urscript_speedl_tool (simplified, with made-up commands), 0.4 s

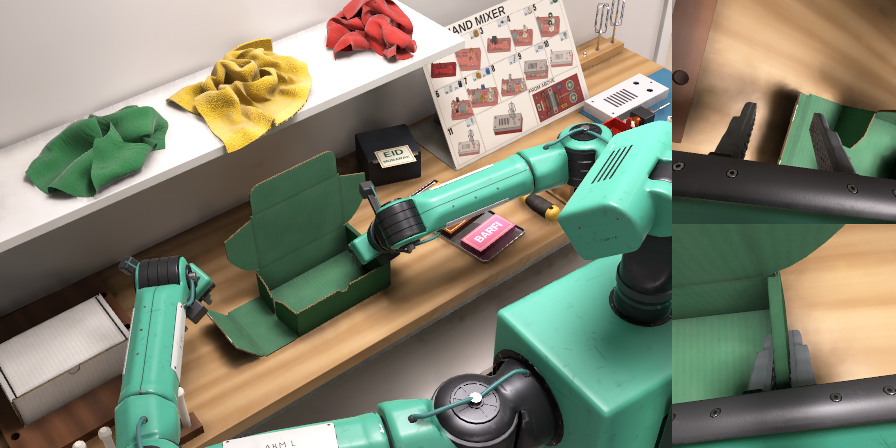R -26 1185 1262, -35 79 51, 78 -5 62, 11. L -323 1116 1056, 1 87 49, 68 -37 64, 53. Base. Camera 1211, -4 66 75, 100 6 0

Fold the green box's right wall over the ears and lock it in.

right: speedl(in_tool([-0.007, 0.000, 0.008, -0.01, 0.00, 0.00]), a=5)
right: rq_move(217)
left: speedl(in_tool([-0.028, -0.026, 0.065, -0.11, 0.04, 0.13]), a=5)
left: rq_move(226)
set_base([0.000, 0.000, 0.000])
